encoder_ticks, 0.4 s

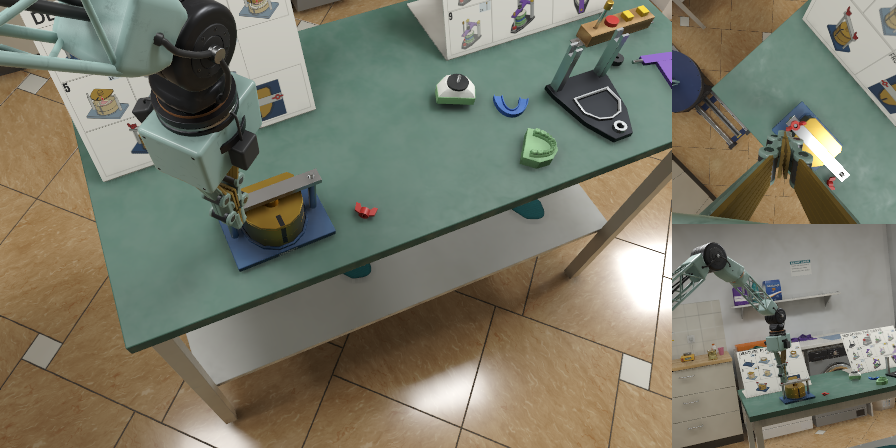R joints -33 52 83 1 45 -97, 789 497 138, 0 1 -100, 77 64 1, 0. Torso joints 227. Camera 756 63 832, 21 45 -87, 91 -41 1
1672,2635,2992,2057,2559,944,0,227

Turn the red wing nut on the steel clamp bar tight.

1644,2628,2997,2055,2571,956,0,227
